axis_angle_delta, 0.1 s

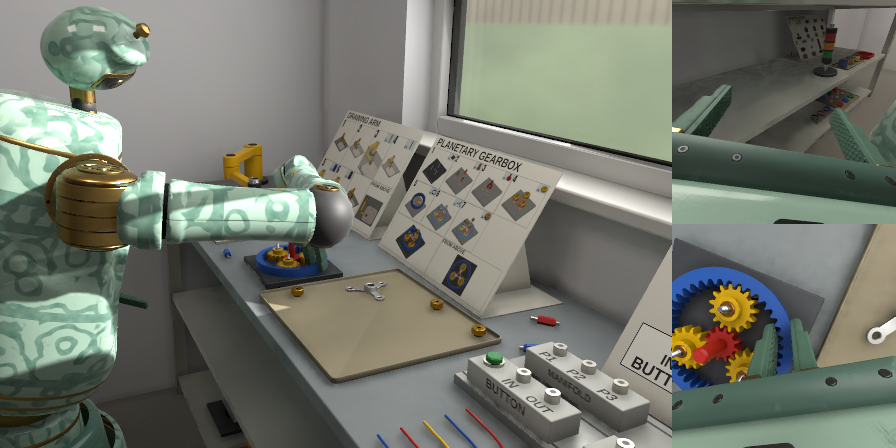R 580 15 791, 29 16 -94, 49 -87 0, 16. L 232 310 607, 69 -72 -7, -71 -66 -25, 110. Base. Camera 24 -1100 1276, 45 84 -30, 88 -47 1

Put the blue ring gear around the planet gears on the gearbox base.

right position: 0.0 0.0 -0.1; gripper: 3.1
left position: 0.0 0.0 0.0
base: 0.0 0.0 0.0
